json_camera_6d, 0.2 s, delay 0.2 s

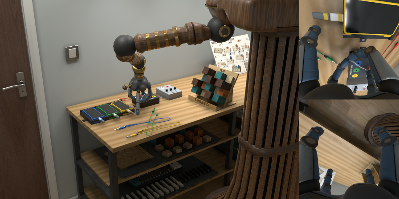R 890 -285 2313, 1 92 39, -93 16 -34, 195, tips 0 -110 179, 109 0 179, 0 109 179, -109 0 179. L -56 17 2225, 3 85 52, -99 -4 12, 2, tips 0 10 162, 116 0 177, -1 -12 162, -115 0 177. Base. Camera 938, -1 -92 -39
{"right": {"position": [0.890, -0.285, 2.313], "rotation": [0.376, 0.360, -0.854, -0.927, 0.155, -0.342], "gripper": 0.195, "thumb": [0.000, -0.110, 0.179], "index": [0.109, 0.000, 0.179], "middle": [0.000, 0.109, 0.179], "ring": [-0.109, 0.000, 0.179]}, "left": {"position": [-0.056, 0.017, 2.225], "rotation": [-0.120, 0.522, -0.845, -0.992, -0.040, 0.116], "gripper": 0.002, "thumb": [0.000, 0.010, 0.162], "index": [0.116, 0.000, 0.177], "middle": [-0.001, -0.012, 0.162], "ring": [-0.115, 0.000, 0.177]}, "base": [0.000, 0.000, 0.000]}

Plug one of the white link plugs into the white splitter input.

{"right": {"position": [0.890, -0.285, 2.313], "rotation": [0.376, 0.359, -0.854, -0.927, 0.155, -0.342], "gripper": 0.195, "thumb": [0.000, -0.110, 0.179], "index": [0.109, 0.000, 0.179], "middle": [0.000, 0.109, 0.179], "ring": [-0.109, 0.000, 0.179]}, "left": {"position": [-0.056, 0.017, 2.225], "rotation": [-0.120, 0.522, -0.845, -0.992, -0.041, 0.116], "gripper": 0.000, "thumb": [0.000, 0.002, 0.156], "index": [0.116, 0.000, 0.177], "middle": [0.000, 0.001, 0.152], "ring": [-0.115, 0.000, 0.178]}, "base": [0.000, 0.000, 0.000]}
